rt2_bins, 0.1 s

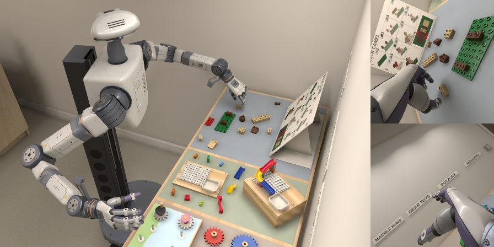R 253 -555 328, 93 35 9, 30 -87 39, 96, tips 15 -12 123, 21 106 124, 4 106 125, -13 107 122, -28 104 102. L 548 380 53, 22 26 -94, -75 66 1, 27, tips 15 -17 124, 15 -76 125, 7 -43 74, -10 -40 66, -21 -39 60. Base. Camera 529 -1186 1206, -14 75 -64, 99 15 -4

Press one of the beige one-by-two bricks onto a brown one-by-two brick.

0 128 128 128 128 128 128 0 128 128 128 128 128 128 128 128 128 128 128 128 128 128 128 128 128 124 128 128 128 181 128 128 128 128 128 128 128 128 128 128 128 128 128 128 128 128 128 128
